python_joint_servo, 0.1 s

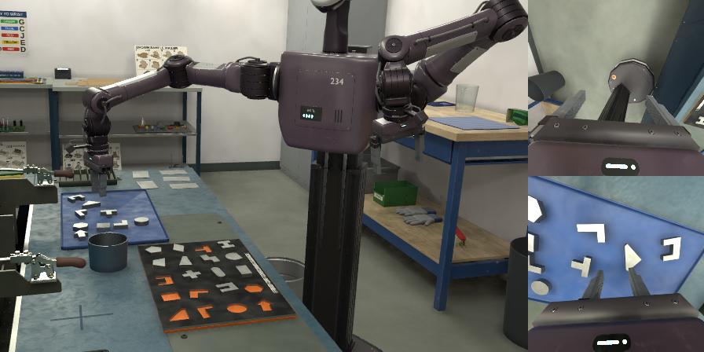R joints 88 106 -106 76 -73 5 -90, 228 -681 64, 0 1 -100, -50 -87 -1, 44. L joints 164 46 -142 141 -73 49 -154, 267 234 281, -25 8 -96, 64 -73 -23, 110. Torso joints 685. Base. Camera 1763 435 621, -91 -34 -26, -36 93 4
right.servo_j([1.533, 1.853, -1.844, 1.328, -1.272, 0.090, -1.565])
right.gripper.move(0.044)
left.servo_j([2.867, 0.807, -2.474, 2.457, -1.266, 0.862, -2.685])
left.gripper.move(0.110)
torso.move(0.685)
base.move(0.000, 0.000, 0.000)

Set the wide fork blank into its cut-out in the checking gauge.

right.servo_j([1.470, 1.810, -1.840, 1.119, -1.250, 0.176, -1.770])
left.servo_j([2.868, 0.806, -2.474, 2.455, -1.268, 0.863, -2.687])
